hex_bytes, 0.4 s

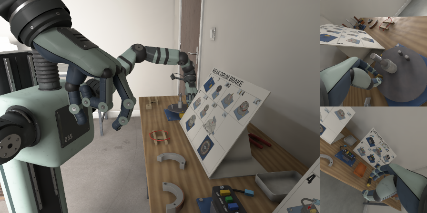R -80 112 271, -1 100 0, 99 1 -15, 39, tips 12 14 104, 20 65 105, 5 65 105, -8 34 55. L 148 364 1068, -4 100 3, -18 -4 98, 2, tips 13 -28 105, 14 -47 104, 5 -38 52, -9 -36 47. Base. Camera 421, 0 33 94, 100 0 0

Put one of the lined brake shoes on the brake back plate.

800800800800800800853800800800800800800800800800800800800809807661800800800ED180080E7F97F47D180B8008148347FF80482D800800800
